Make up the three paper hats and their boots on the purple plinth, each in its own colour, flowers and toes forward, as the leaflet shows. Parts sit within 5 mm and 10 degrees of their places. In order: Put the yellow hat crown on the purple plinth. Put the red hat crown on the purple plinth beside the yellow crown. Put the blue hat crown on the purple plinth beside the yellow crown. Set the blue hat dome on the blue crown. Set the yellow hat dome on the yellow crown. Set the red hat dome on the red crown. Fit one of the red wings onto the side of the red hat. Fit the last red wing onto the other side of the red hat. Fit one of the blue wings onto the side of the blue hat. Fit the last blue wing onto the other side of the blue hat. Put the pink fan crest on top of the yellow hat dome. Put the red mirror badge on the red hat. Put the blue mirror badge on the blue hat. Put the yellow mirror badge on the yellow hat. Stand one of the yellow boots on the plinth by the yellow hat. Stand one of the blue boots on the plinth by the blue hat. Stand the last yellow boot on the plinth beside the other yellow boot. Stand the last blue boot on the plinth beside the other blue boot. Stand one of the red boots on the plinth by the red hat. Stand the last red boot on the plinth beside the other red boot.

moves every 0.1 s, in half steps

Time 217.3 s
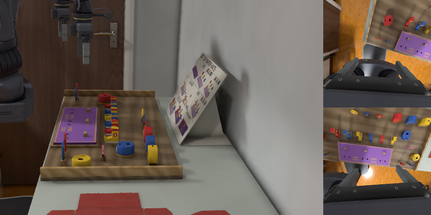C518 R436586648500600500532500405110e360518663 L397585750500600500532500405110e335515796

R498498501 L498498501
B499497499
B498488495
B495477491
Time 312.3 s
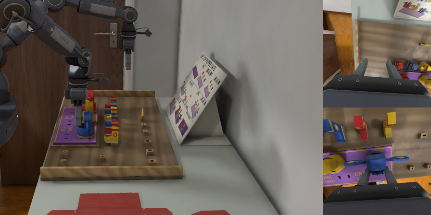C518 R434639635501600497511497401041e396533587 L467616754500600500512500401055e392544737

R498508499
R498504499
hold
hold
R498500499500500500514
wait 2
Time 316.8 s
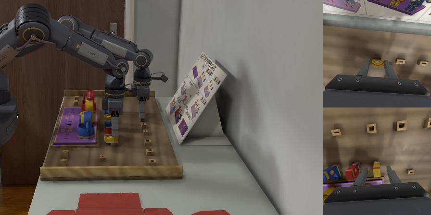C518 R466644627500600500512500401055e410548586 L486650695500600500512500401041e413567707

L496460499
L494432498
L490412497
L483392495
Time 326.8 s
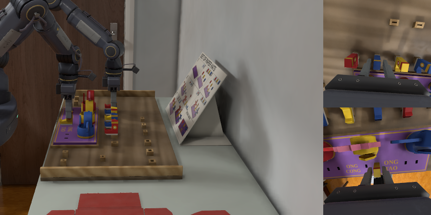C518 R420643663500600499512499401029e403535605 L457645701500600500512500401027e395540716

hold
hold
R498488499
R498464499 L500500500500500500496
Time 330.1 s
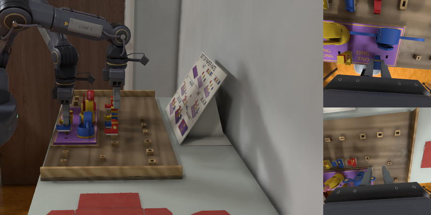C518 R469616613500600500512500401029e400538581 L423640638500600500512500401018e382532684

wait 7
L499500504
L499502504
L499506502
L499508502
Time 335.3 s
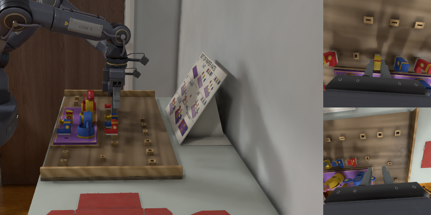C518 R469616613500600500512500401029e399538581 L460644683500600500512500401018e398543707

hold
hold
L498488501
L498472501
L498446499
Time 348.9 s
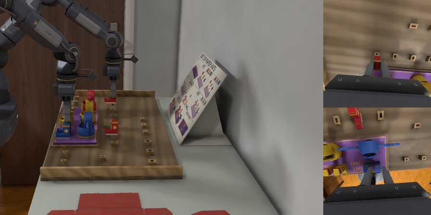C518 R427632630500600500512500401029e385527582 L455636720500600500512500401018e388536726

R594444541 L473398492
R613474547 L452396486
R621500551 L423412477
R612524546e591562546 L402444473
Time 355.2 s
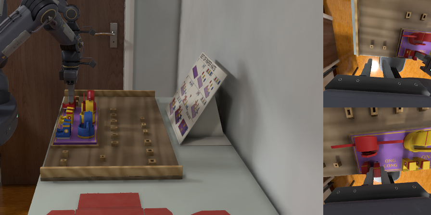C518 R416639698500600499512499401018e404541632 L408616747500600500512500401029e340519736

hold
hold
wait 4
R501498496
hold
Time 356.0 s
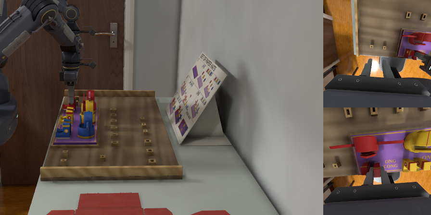C518 R416640698500600500512500401018e404541632 L408616747500600500512500401029e340519736

hold
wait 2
R499500498501500498500
R501502496
R499504496
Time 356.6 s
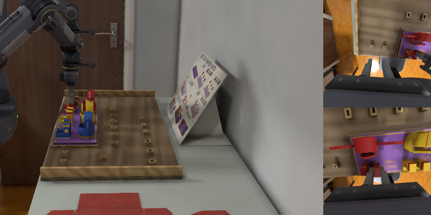C518 R416640698501600500512500401018e404541632 L408616747500600500512500401029e340519736

R499508498
R498510499
R499510498
R499512496
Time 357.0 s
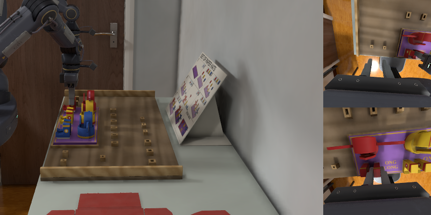C518 R416642698500600500512500401018e404542632 L408616747500600500512500401029e340519736

R499510496
hold
hold
hold
R499500498501500498511
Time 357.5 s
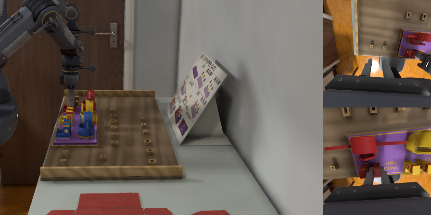C518 R416643698500600500512500401018e405542632 L408616747500600500512500401029e340519736

hold
hold
hold
hold
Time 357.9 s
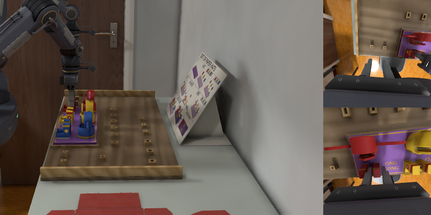C518 R416643698501600500511500401029e404542632 L408616747500600500512500401029e340519736

hold
R499488498
R499464498
R497440495
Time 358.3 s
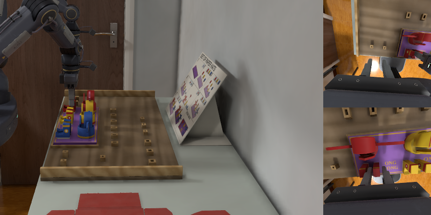C518 R416641698501600500511500401029e404541631 L408616747500600500512500401029e340519736

R491424483
R483426459e479464446
R472436425499500502500e472456421
R466450396e457452406
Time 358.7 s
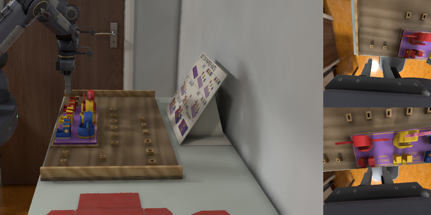C518 R413626690501600501512500401029e399533620 L408616747500600500512500401029e340519736

R460456384e445450398
R458460383e435456397
R460464390
R467470402
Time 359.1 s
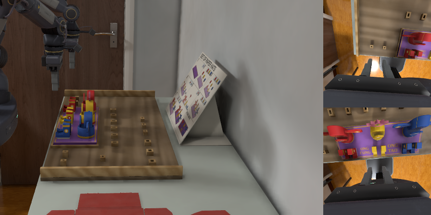C518 R406618667501600501512501401029e386524599 L408616747500600500512500401029e340519736

R472474419 L498498499
R479480437
R485486460
R489490474
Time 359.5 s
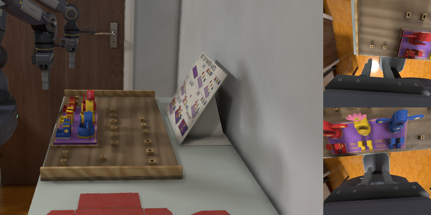C518 R402614653501600501512501401029e373520589 L408616747500600500512500401029e340519736

hold
R497500495
hold
hold
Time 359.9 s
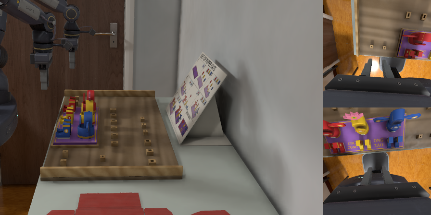C518 R401613652500600500512500401029e372520588 L408616747500600500512500401029e340519736

R498498499
hold
hold
hold
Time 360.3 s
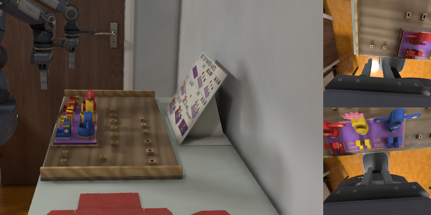C518 R401613652500600500512500401029e372520588 L408616747500600500512500401029e340519736

hold
hold
hold
hold
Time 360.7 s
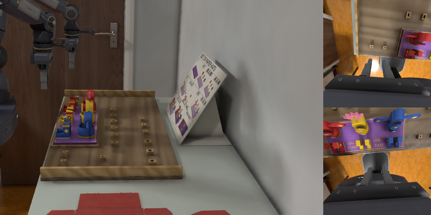C518 R401613652500600500512500401029e372520588 L408616747500600500512500401029e340519736

done
